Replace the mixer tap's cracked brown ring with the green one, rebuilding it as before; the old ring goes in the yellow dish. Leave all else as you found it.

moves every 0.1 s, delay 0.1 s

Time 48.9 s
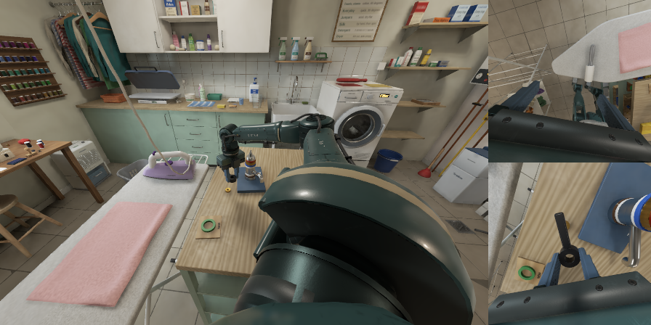C533 R484616387501600500579499561035e547541353 L373534211500600499552501585110e418487151 E442533

R484539478500497500500
R488534484500497500500
R494525492
R499518497
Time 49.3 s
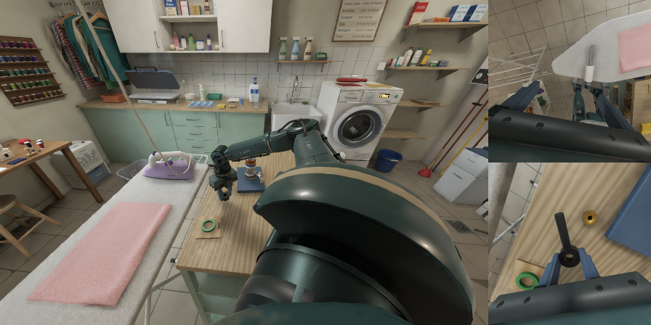C533 R478632378501600500576500565035e541544355 L373534211500600499552501585110e418487151 E442533

R500511500
R500508501
hold
R500501500
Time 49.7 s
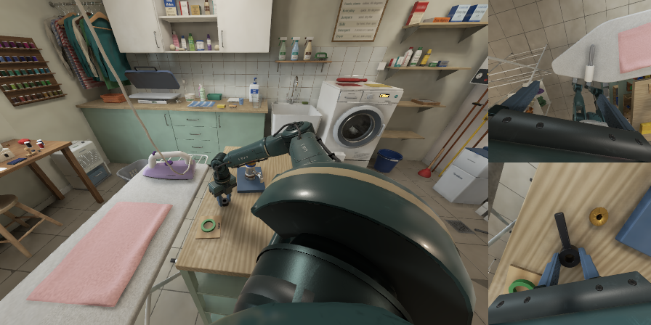C533 R478636378500600500576500565035e540546355 L373534211500600499552501585110e418487151 E442533

hold
hold
R500500500
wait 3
R500500500500500500517
hold
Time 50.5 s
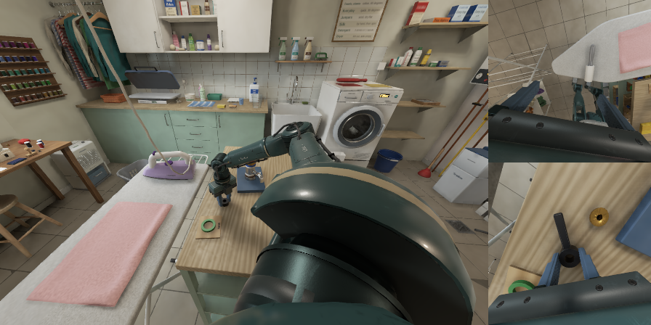C533 R478636378500600500576500565036e540545355 L373534211500600499552501585110e418487151 E442533

hold
hold
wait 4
R500496501
R501487502500501500500
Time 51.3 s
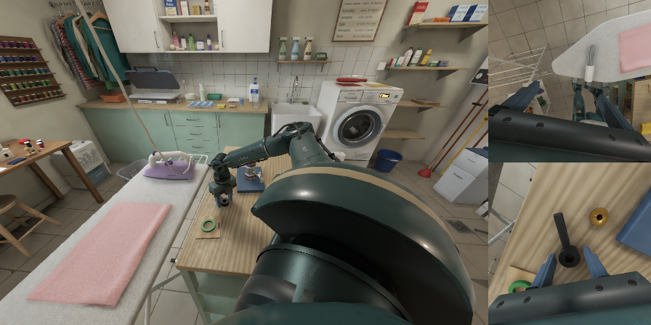C533 R478636378500600500576500565051e540546355 L373534211500600499552501585110e418487151 E442533

R504477506500504500506
R512469514500511500500
R518464523500519500500
R521463529499524500500
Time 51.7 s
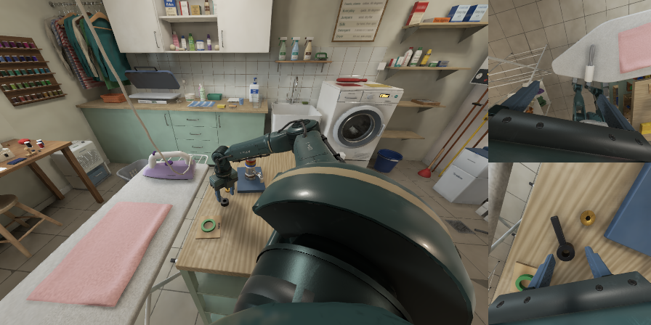C533 R481625383500600500583500556057e546542354 L373534211500600499552501585110e418487151 E442533

R522463531499527500500
R524464532500529500500
R524465533500531500500
R524466533500531500500
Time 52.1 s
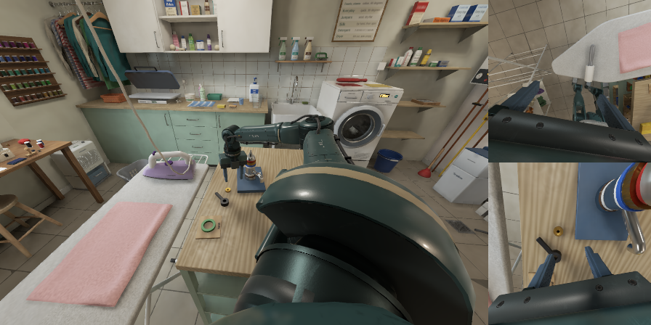C533 R491610396500600500598500518057e551540352 L373534211500600499552501585110e418487151 E442533

R525466533500530499500
R525466534500528499500
R523468532500525500500
R520473528500520500500
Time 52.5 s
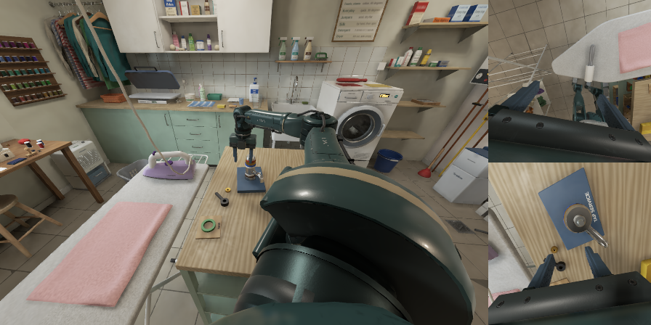C533 R501595411500600499597500475057e549538353 L373534211500600499552501585110e418487151 E442533

R516479522501514500500
R511485516501508499500
R507490511
R503496505500501500500
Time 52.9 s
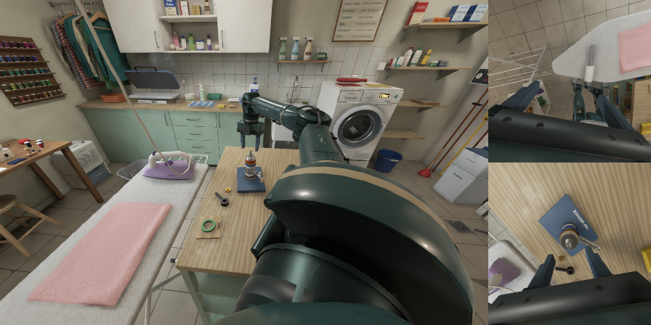C533 R507587419500600500591500458057e544536354 L373534211500600499552501585110e418487151 E442533

hold
hold
R500509500
R500518500
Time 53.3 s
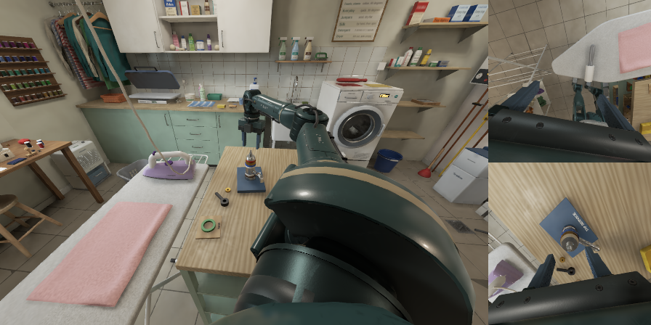C533 R507586420500600500590500457057e544536354 L373534211500600499552501585110e418487151 E442533

R501525500
R501526500e500503500
R500522500
R499517500
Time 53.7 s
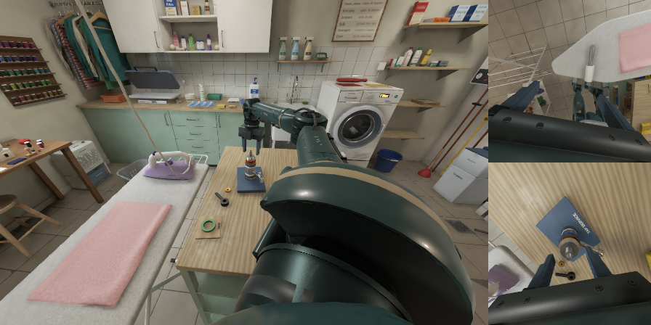C533 R508597420500600500590500457057e544539354 L373535211500600499552501585110e418487151 E442533

R500513500
R500508501
R500504500
hold
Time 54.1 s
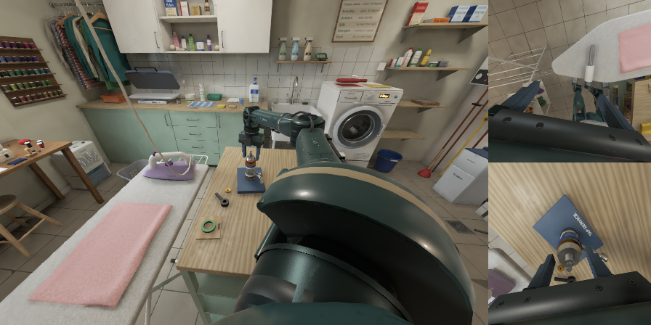C533 R508602420500600500590500457057e543540354 L373535210500600499552501585110e418488151 E442533

hold
R500500500500500500477
hold
hold
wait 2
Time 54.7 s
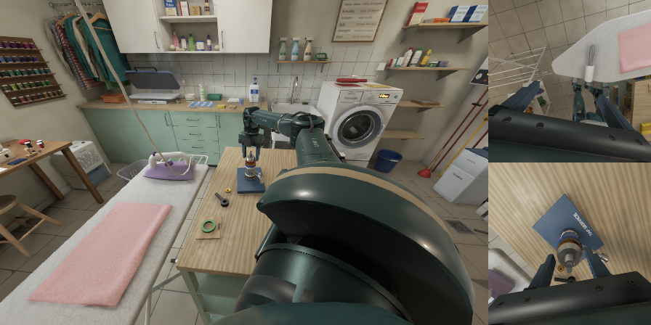C533 R508603420500600500591500457047e544540354 L373535211500600499552501585110e418488151 E442533

hold
hold
hold
hold
R500500500500500500493
R500500500500500500504
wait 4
R500490500
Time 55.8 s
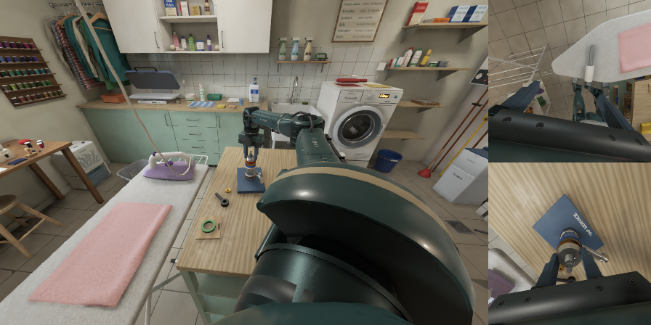C533 R508603420500600500591500457040e544540354 L373535211500600499552501585110e418488151 E442533

R500479500
R500466500
R501459500
R504464499500501499500
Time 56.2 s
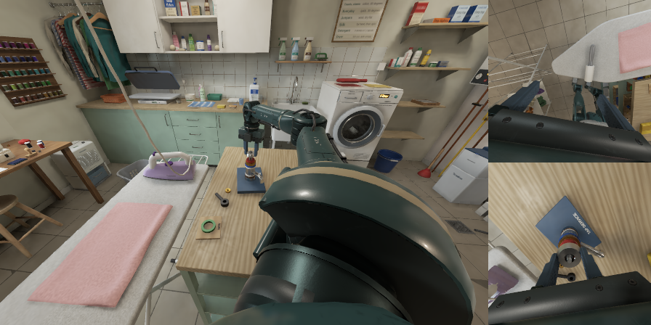C533 R508592420500600500591500457040e544537354 L373535211500600499552501585110e418488151 E442533

R510477497500502499500
R521496495500506500500
R532513492500509500500
R539526491500513500500
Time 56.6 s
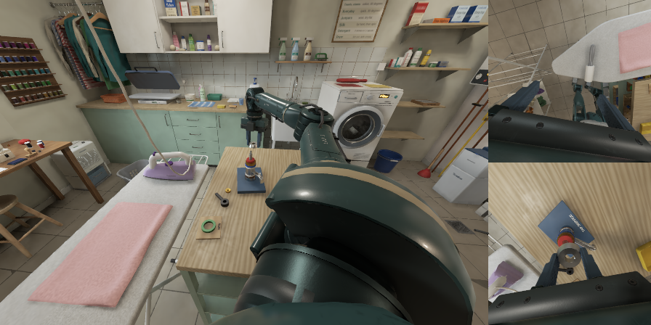C533 R514585419500600500588500452040e552537352 L373535211500600499552501585110e418488151 E442533

R540533490500516500500
R538538491500518500500
R535541492500518500500e523508488
R530544493500518500500e515507491
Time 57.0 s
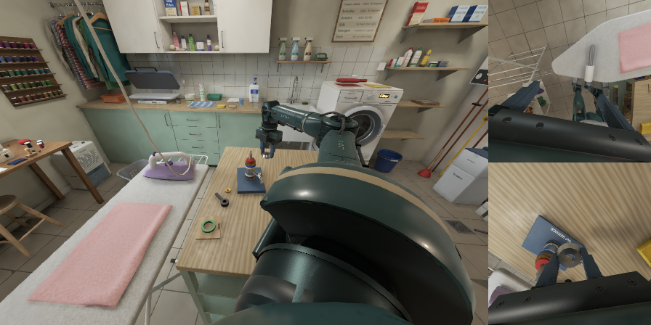C533 R530600415500600500574500433040e564540347 L373535211500600499552501585110e418488151 E442533

R525548494500518500500e507505495
R518550496500517500500
R513550498500515500500
R507545499501512500500
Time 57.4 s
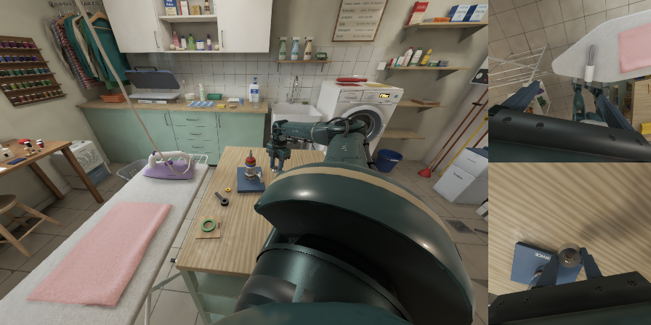C533 R540620413500600499554499416040e564541347 L373534211500600499552501585110e418487151 E442533

R504537500501508500500
R502526500
R500517500500501500500
R499511500
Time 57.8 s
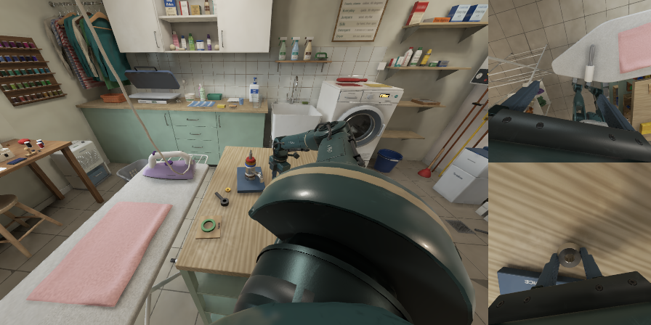C533 R542634412500600500546500411040e559544349 L373534211500600499552501585110e418487151 E442533

R500507500
R500503500
hold
R500500500
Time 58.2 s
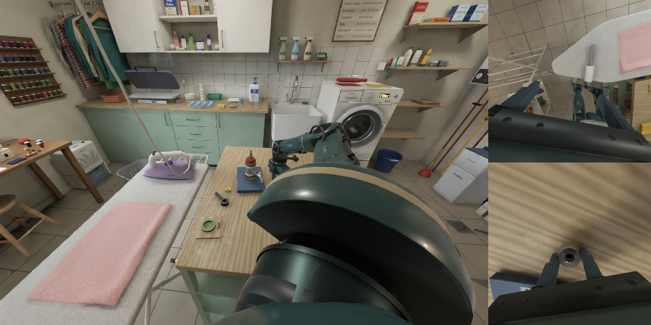C533 R542637412500600500545500411040e558544349 L373534211500600499552501585110e418487151 E442533

hold
R500500500500500500518
hold
hold
hold
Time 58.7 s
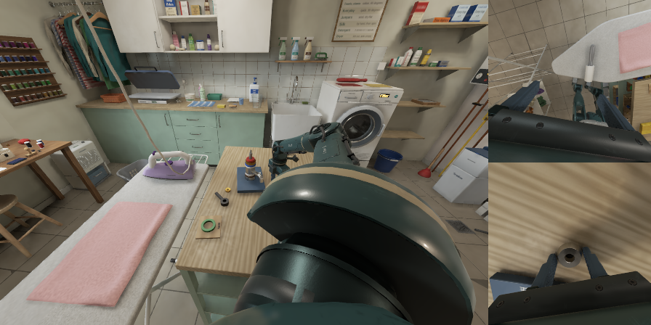C533 R541637412500600500545500411058e558544349 L373534211500600499552501585110e418487151 E442533

R500498500
R499489500
R496477501500501500500
R487466502500503500500
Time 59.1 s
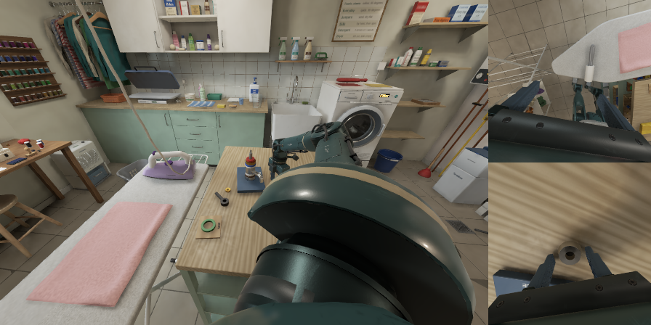C533 R541632412500600500545500411058e561543348 L373534211500600499552501585110e418487151 E442533

R478459504500505500497
R472457506500507500500
R470457507499509500500
R468458508499509500500
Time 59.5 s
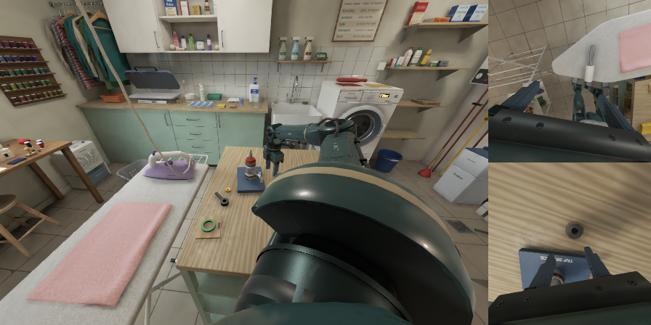C533 R530614415500600500536500407055e561541348 L373534211500600499552501585110e418487151 E442533

R467458508500509500500
R466459508500509500500
R467460507500508500500
R471465506500506500500
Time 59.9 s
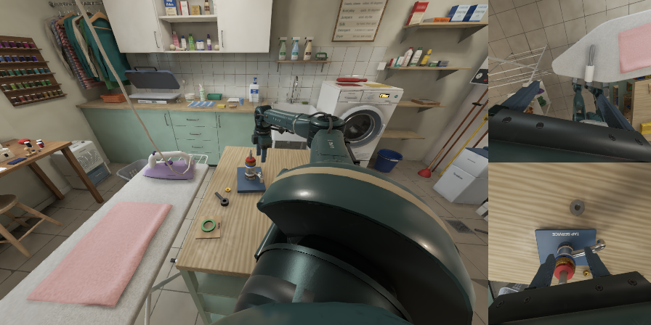C533 R518598418500600500525500403055e555540351 L373534211500600499552501585110e418487151 E442533

R476471506500505500500
R482480505
R488487503500501500500
R494493501
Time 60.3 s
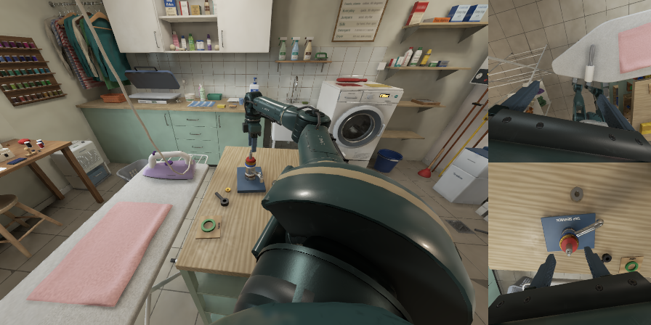C533 R508587420500600500519500402055e544537354 L373534211500600499552501585110e418487151 E442533

hold
hold
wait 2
R501510500
R501520500
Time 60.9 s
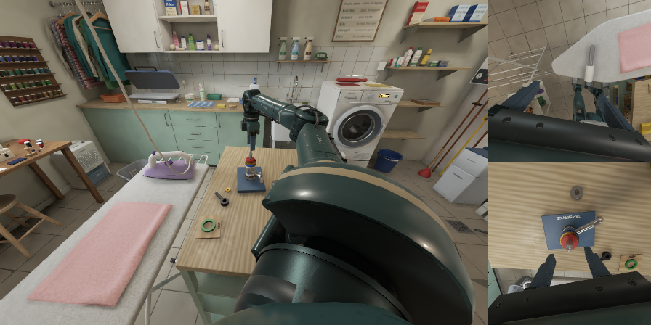C533 R507586420500600500519500402055e544537354 L373534211500600499552501585110e418487151 E442533

R500528500e500503500 Le500500500
R500530501
R500526500
R500521500
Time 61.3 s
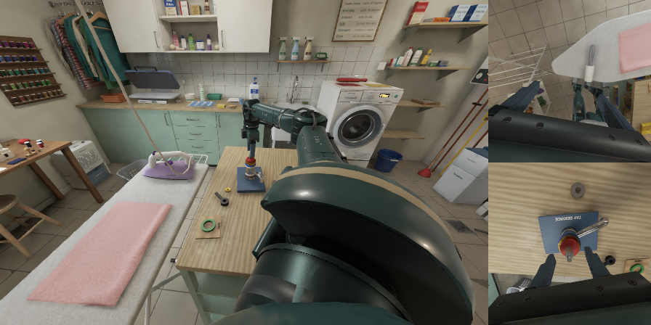C533 R508596420500600500519500402055e544538354 L373534211500600499552501585110e418487151 E442533

R500514500
R500509500
R500505500
hold
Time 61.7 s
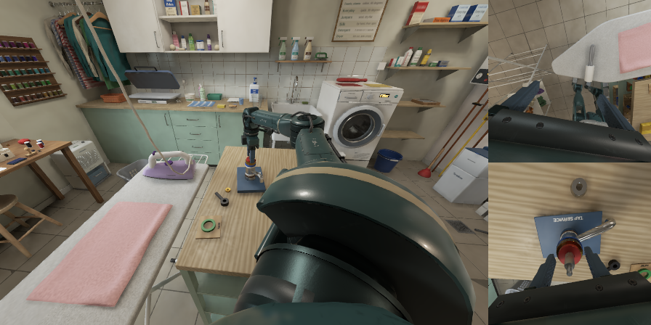C533 R508604420500600500519500402055e543540354 L373534211500600499552501585110e418487151 E442533

R500500500
R500499500500500500477
hold
R500500500
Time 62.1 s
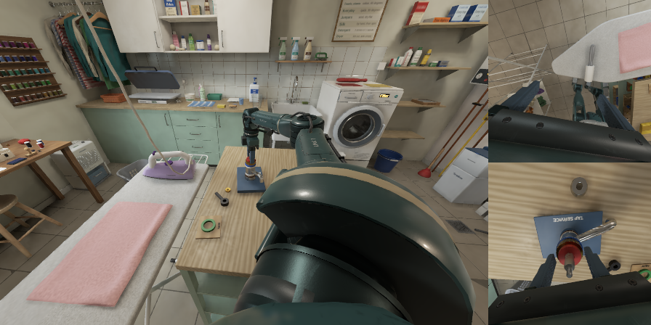C533 R507604420500600500519500402050e543540354 L373534211500600499552501585110e418487151 E442533

hold
hold
hold
R500500500500500500492
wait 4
R500490500
R500478500
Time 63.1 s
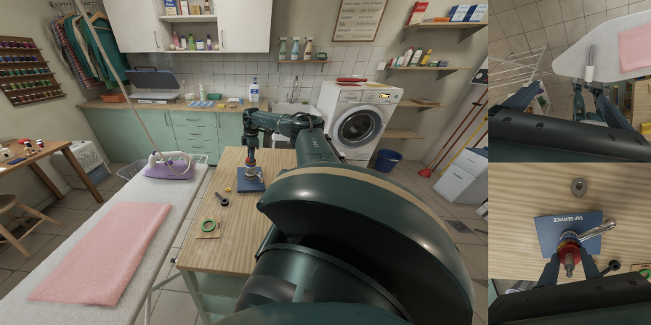C533 R508603420500600500519500402038e544540354 L373534211500600499552501585110e418487151 E442533

R500463500
R500453499
R499456496
R499468492
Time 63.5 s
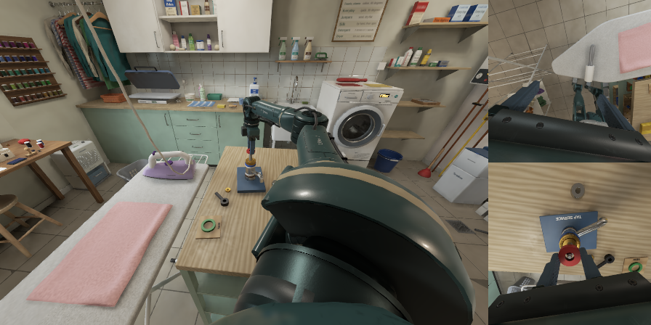C533 R508587420500600500519500402038e545536354 L373534211500600499552501585110e418487151 E442533

R498490484499500500500
R497511475
R496529468
R496539464500499500500
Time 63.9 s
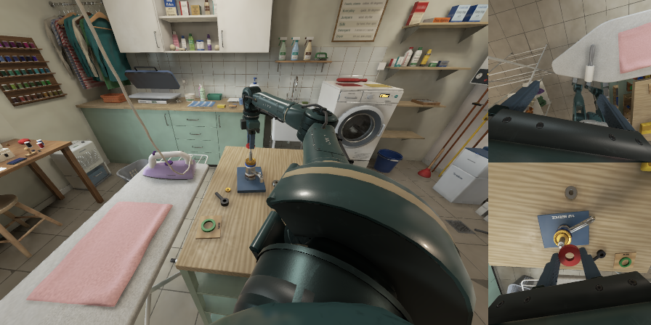C533 R507585412500600500519500402038e554537351 L373534211500600499552501585110e418487151 E442533

R496544464
R496546466
R495547467499499501500
R496547468
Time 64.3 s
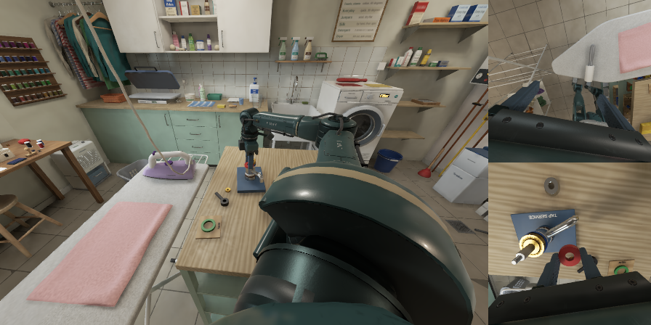C533 R505604397500600500520500402038e562540348 L373534211500600499552501585110e418487151 E442533

R497548470500499500500
R497548472500499500500
R497544477500499500500
R498537484
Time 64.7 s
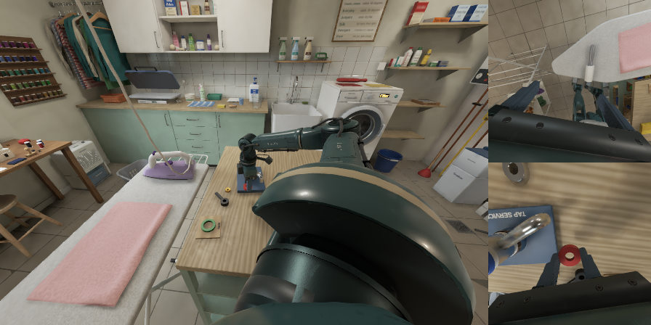C533 R504625384500600500521500402038e563541348 L373534211500600499552501585110e418487151 E442533

R499528492
R500519498
R500512500
R500507500
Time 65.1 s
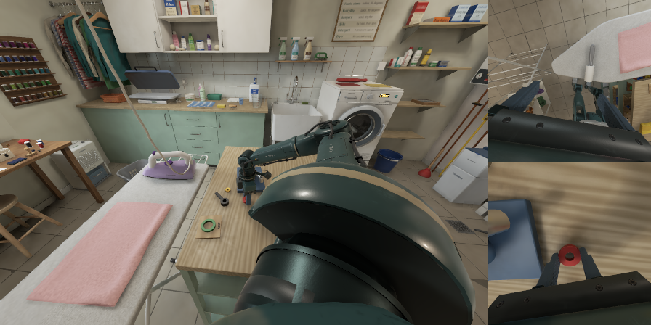C533 R503635381500600500522500402038e560543349 L373534211500600499552501585110e418487151 E442533

R500503500
hold
R500502500
hold
R500500500
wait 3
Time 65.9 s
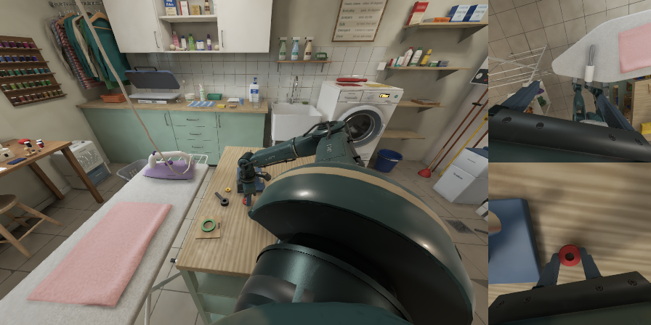C533 R503636381500600500522500402038e560543349 L373534211500600499552501585110e418487151 E442533

R500500500500500500518
hold
hold
hold
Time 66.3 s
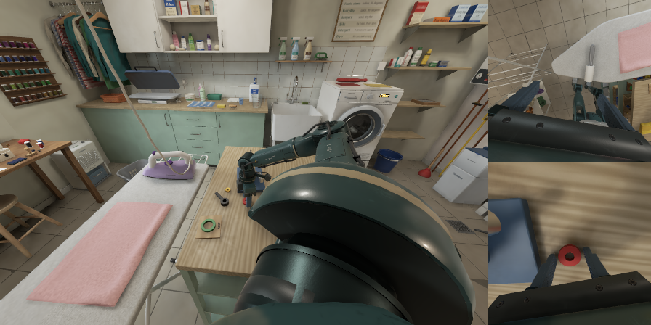C533 R503637381500600500522500402056e560543349 L373534211500600499552501585110e418487151 E442533

hold
R500490501
R500476501500502500510
R500463503500506500500
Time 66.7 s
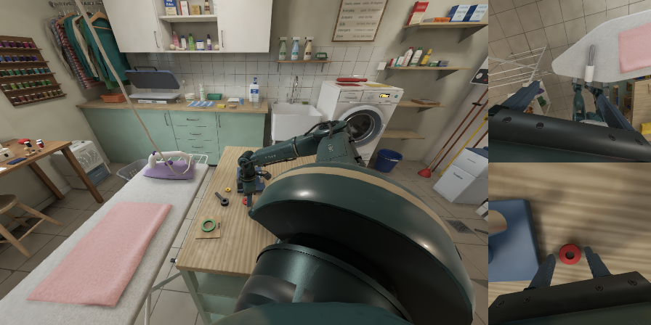C533 R503632381500600500521500402061e562542348 L373534211500600499552501585110e418487151 E442533

R500454505500511500500
R501450510500515500500
R502451515500517500500
R502453520499518500500
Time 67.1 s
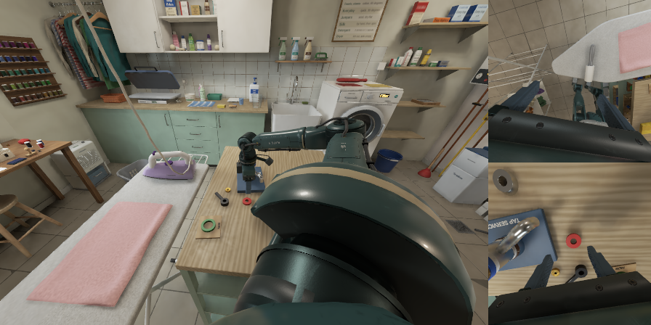C533 R504611385500600500501500400066e566540346 L373534211500600499552501585110e418487151 E442533

R503455525499519500500
R503458529500520500500
R504461532500520500500
R504464536500520500500
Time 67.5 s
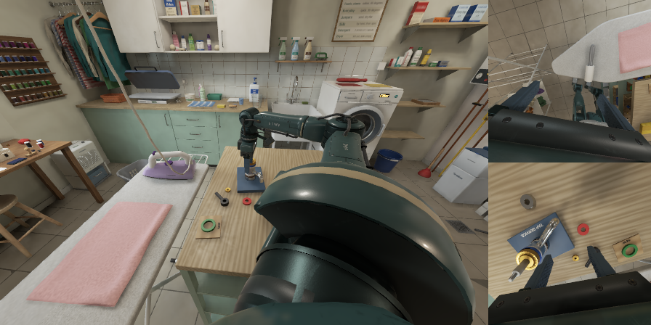C533 R505593397500600500472500404066e562539348 L373534211500600499552501585110e418487151 E442533

R504467539500519500500
R504473540500516499500
R505480538501513499500
R504493530501510499500e473493508 Le500500500
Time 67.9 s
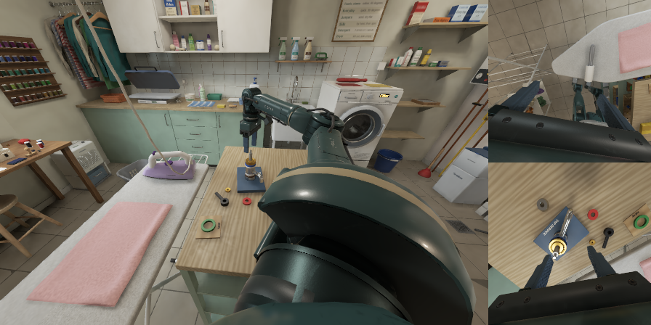C533 R507581413500600499449499414066e549538353 L373534211500600499552501585110e418487151 E442533

R503506522501507500500
R502513513501504500500
R501516506501503499500
R500511502
